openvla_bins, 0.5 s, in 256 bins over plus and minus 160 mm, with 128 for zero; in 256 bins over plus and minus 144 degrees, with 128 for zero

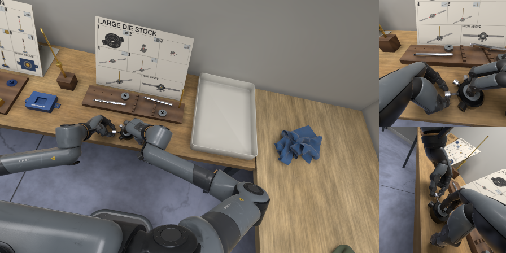R -239 42 901, -26 35 90, -73 -68 5, 60, tips 17 8 124, 27 85 124, 6 85 124, -13 40 67. L -337 20 909, 40 42 82, 28 79 -54, 4, tips 16 -31 123, 25 -58 125, 6 -44 68, -13 -41 60. Base. Camera 882, 18 -46 -87

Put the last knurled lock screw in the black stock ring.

128 128 128 128 128 128 165 128 128 128 128 128 128 128 128 128 128 128 128 137 129 130 128 128 128 0 128 128 128 128 128 128 128 128 128 128 128 128 128 128 128
